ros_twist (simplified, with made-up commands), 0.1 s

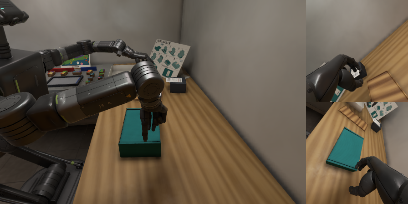R 639 -243 167, -6 -23 -97, 25 94 -24, 59, tips 15 10 124, 24 84 125, 6 84 125, -10 40 66, -21 39 59. L 627 339 183, 41 -5 -91, -91 10 -41, 29, tips 15 -25 125, 24 -69 125, 6 -69 125, -10 -40 66, -21 -39 59. Base. Camera 650 -673 539, 1 86 -51, 100 -2 -1

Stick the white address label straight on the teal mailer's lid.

right_twist: {linear: {x: 0.000, y: 0.000, z: 0.000}, angular: {x: 0.00, y: 0.00, z: 0.00}}
right_gripper: {position: 0.060}
right_thumb: {thumb_x: 0.000, thumb_y: 0.000, thumb_z: 0.000}
right_index: {index_x: 0.000, index_y: 0.000, index_z: 0.000}
right_middle: {middle_x: 0.000, middle_y: 0.000, middle_z: 0.000}
right_ring: {ring_x: 0.000, ring_y: 0.000, ring_z: 0.000}
right_little: {little_x: 0.000, little_y: 0.000, little_z: 0.000}
left_twist: {linear: {x: 0.132, y: 0.175, z: -0.049}, angular: {x: -0.04, y: -0.20, z: 0.00}}
left_gripper: {position: 0.030}
left_thumb: {thumb_x: 0.000, thumb_y: 0.000, thumb_z: 0.000}
left_index: {index_x: 0.000, index_y: 0.000, index_z: 0.000}
left_middle: {middle_x: 0.000, middle_y: 0.000, middle_z: 0.000}
left_ring: {ring_x: 0.000, ring_y: 0.000, ring_z: 0.000}
left_little: {little_x: 0.000, little_y: 0.000, little_z: 0.000}
cmd_vel: {linear: {x: 0.000, y: 0.000}, angular: {z: 0.00}}
